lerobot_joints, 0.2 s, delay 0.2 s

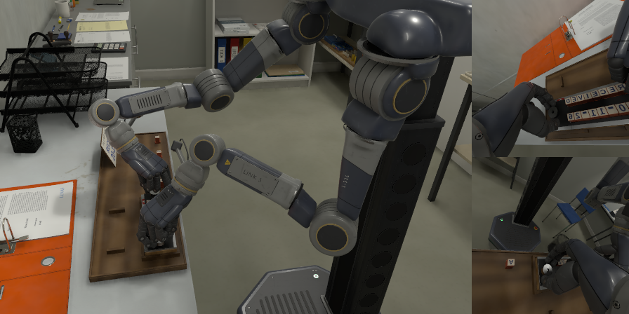R joints 3 54 -36 39 57 -110 -125, 492 -80 800, 0 0 -100, -85 52 0, 26, tips 15 27 124, 24 67 126, 6 67 125, -10 40 66, -22 39 59. L joints 10 15 -41 96 -18 -84 51, 485 99 802, 0 -1 -100, -94 -34 0, 26, tips 15 -26 124, 24 -67 125, 7 -67 125, -10 -40 66, -21 -39 59. Torso joints 576. Base. Camera 481 807 1461, -19 -82 -54, -98 20 4
{"right_j1.pos": 2.6, "right_j2.pos": 53.8, "right_j3.pos": -35.6, "right_j4.pos": 38.7, "right_j5.pos": 57.5, "right_j6.pos": -109.9, "right_j7.pos": -125.5, "right_grip.pos": 27, "right_thumb_x.pos": 14.9, "right_thumb_y.pos": 26.7, "right_thumb_z.pos": 124.0, "right_index_x.pos": 23.6, "right_index_y.pos": 67.5, "right_index_z.pos": 125.6, "right_middle_x.pos": 6.1, "right_middle_y.pos": 67.5, "right_middle_z.pos": 125.4, "right_ring_x.pos": -9.8, "right_ring_y.pos": 40.4, "right_ring_z.pos": 66.4, "right_little_x.pos": -21.5, "right_little_y.pos": 38.5, "right_little_z.pos": 59.2, "left_j1.pos": 10.1, "left_j2.pos": 14.9, "left_j3.pos": -41.5, "left_j4.pos": 96.2, "left_j5.pos": -18.4, "left_j6.pos": -83.5, "left_j7.pos": 50.5, "left_grip.pos": 27, "left_thumb_x.pos": 14.9, "left_thumb_y.pos": -26.1, "left_thumb_z.pos": 124.4, "left_index_x.pos": 23.7, "left_index_y.pos": -67.0, "left_index_z.pos": 125.2, "left_middle_x.pos": 6.6, "left_middle_y.pos": -67.0, "left_middle_z.pos": 125.2, "left_ring_x.pos": -9.8, "left_ring_y.pos": -39.9, "left_ring_z.pos": 66.1, "left_little_x.pos": -21.1, "left_little_y.pos": -39.5, "left_little_z.pos": 59.2, "t1.pos": 576.4, "forward.pos": 0.0, "left.pos": 0.0, "turn_left.pos": 0.0}

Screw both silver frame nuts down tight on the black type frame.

{"right_j1.pos": -7.6, "right_j2.pos": 61.7, "right_j3.pos": -46.9, "right_j4.pos": 25.6, "right_j5.pos": 51.9, "right_j6.pos": -115.6, "right_j7.pos": -161.7, "right_grip.pos": 18, "right_thumb_x.pos": 14.9, "right_thumb_y.pos": 30.7, "right_thumb_z.pos": 124.0, "right_index_x.pos": 23.6, "right_index_y.pos": 61.5, "right_index_z.pos": 125.6, "right_middle_x.pos": 6.1, "right_middle_y.pos": 62.5, "right_middle_z.pos": 125.4, "right_ring_x.pos": -9.8, "right_ring_y.pos": 40.6, "right_ring_z.pos": 66.5, "right_little_x.pos": -21.3, "right_little_y.pos": 38.5, "right_little_z.pos": 59.3, "left_j1.pos": -6.4, "left_j2.pos": 27.3, "left_j3.pos": -36.0, "left_j4.pos": 80.5, "left_j5.pos": -22.4, "left_j6.pos": -107.1, "left_j7.pos": 91.9, "left_grip.pos": 18, "left_thumb_x.pos": 14.9, "left_thumb_y.pos": -31.1, "left_thumb_z.pos": 124.4, "left_index_x.pos": 23.7, "left_index_y.pos": -63.0, "left_index_z.pos": 125.2, "left_middle_x.pos": 6.6, "left_middle_y.pos": -62.0, "left_middle_z.pos": 125.2, "left_ring_x.pos": -9.9, "left_ring_y.pos": -39.8, "left_ring_z.pos": 66.0, "left_little_x.pos": -20.9, "left_little_y.pos": -39.5, "left_little_z.pos": 59.3, "t1.pos": 576.7, "forward.pos": 0.1, "left.pos": -0.1, "turn_left.pos": 0.0}
